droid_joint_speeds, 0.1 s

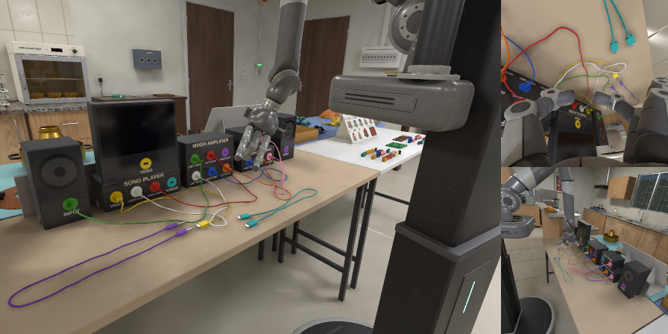R joints -20 42 -4 132 -65 -31 -52, 437 227 165, 9 44 -89, -89 43 12, 30, tips 0 -28 158, 30 119 162, 0 26 160, -30 125 157. Torso joints 935. Base. Camera -344 649 437, 82 -47 -32, -49 -87 4

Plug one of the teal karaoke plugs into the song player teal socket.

[-0.33, -0.03, 0.08, 0.13, 0.16, 0.32, -0.51, 0.80, 0.000, 0.000, 0.000, 0.000, 0.000, 0.000, 0.000, 0.000, 0.000, 0.000, 0.000, 0.000, 0.008, 0.000, 0.000, 0.00]
